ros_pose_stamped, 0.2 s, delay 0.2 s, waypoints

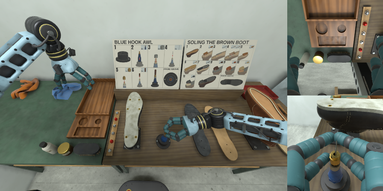R 352 -101 139, -13 94 -32, 99 14 0, 0, tips 19 -8 128, 19 6 127, -19 14 131, -19 -15 131. L 497 313 287, 0 0 -100, 0 -100 0, 112, tips 19 66 131, 19 -66 131, -19 -66 131, -19 66 131. Base. Camera 132 2 624, 67 1 -74, 2 -100 0
right_pose: {position: {x: 0.3524, y: -0.1008, z: 0.1387}, orientation: {x: -0.534, y: -0.612, z: -0.383, w: 0.440}}
right_gripper: {position: 0.0000}
right_thumb: {thumb_x: 0.0185, thumb_y: -0.0077, thumb_z: 0.1283}
right_index: {index_x: 0.0186, index_y: 0.0057, index_z: 0.1274}
right_middle: {middle_x: -0.0186, middle_y: 0.0143, middle_z: 0.1305}
right_ring: {ring_x: -0.0186, ring_y: -0.0148, ring_z: 0.1307}
left_pose: {position: {x: 0.4972, y: 0.3125, z: 0.2866}, orientation: {x: 1.000, y: 0.000, z: -0.001, w: 0.000}}
left_gripper: {position: 0.1117}
left_thumb: {thumb_x: 0.0186, thumb_y: 0.0661, thumb_z: 0.1310}
left_index: {index_x: 0.0186, index_y: -0.0661, index_z: 0.1310}
left_middle: {middle_x: -0.0186, middle_y: -0.0661, middle_z: 0.1310}
left_ring: {ring_x: -0.0186, ring_y: 0.0662, ring_z: 0.1310}
base: {forward: 0.0000, left: 0.0000, turn_left: 0.000}

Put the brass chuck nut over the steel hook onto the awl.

right_pose: {position: {x: 0.3524, y: -0.1008, z: 0.1327}, orientation: {x: -0.535, y: -0.613, z: -0.381, w: 0.440}}
right_thumb: {thumb_x: 0.0185, thumb_y: -0.0066, thumb_z: 0.1277}
right_index: {index_x: 0.0186, index_y: 0.0029, index_z: 0.1258}
right_middle: {middle_x: -0.0186, middle_y: 0.0030, middle_z: 0.1257}
right_ring: {ring_x: -0.0186, ring_y: -0.0035, ring_z: 0.1259}
left_pose: {position: {x: 0.4974, y: 0.3133, z: 0.2863}, orientation: {x: 1.000, y: 0.000, z: -0.001, w: 0.000}}
base: {forward: 0.0008, left: 0.0006, turn_left: 0.000}
